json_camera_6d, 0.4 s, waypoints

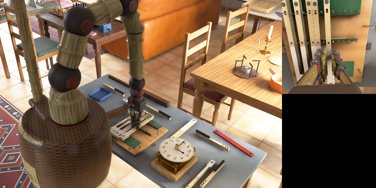R -26 174 1625, -2 84 54, 75 37 -55, 11. Base. Camera 1095, 2 -84 -54
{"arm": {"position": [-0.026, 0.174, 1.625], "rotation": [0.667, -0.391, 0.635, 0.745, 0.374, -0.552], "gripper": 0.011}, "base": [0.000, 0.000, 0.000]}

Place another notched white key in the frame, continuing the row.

{"arm": {"position": [-0.027, 0.182, 1.630], "rotation": [0.667, -0.392, 0.634, 0.745, 0.374, -0.552], "gripper": 0.000}, "base": [0.000, 0.000, 0.000]}
